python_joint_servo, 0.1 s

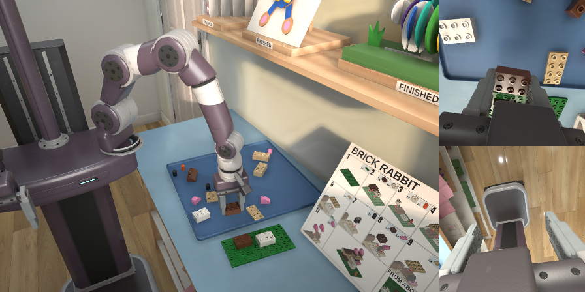R joints -18 1 12 121 0 46 18, 336 -97 260, 0 0 -100, 0 -100 0, 94. L joints 45 25 37 99 -2 20 126, 301 439 64, -1 1 -100, 18 98 1, 46. Torso joints 679. Base. Camera 974 114 742, -78 34 -52, 43 90 -5
right.servo_j([-0.319, 0.015, 0.214, 2.114, -0.001, 0.799, 0.320])
right.gripper.move(0.094)
left.servo_j([0.793, 0.430, 0.646, 1.720, -0.043, 0.349, 2.207])
left.gripper.move(0.046)
torso.move(0.679)
base.move(0.000, 0.000, 0.000)

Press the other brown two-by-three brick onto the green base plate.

right.servo_j([-0.319, 0.015, 0.214, 2.113, 0.000, 0.800, 0.319])
left.servo_j([0.684, 0.514, 0.593, 1.607, -0.006, 0.429, 2.307])
left.gripper.move(0.036)
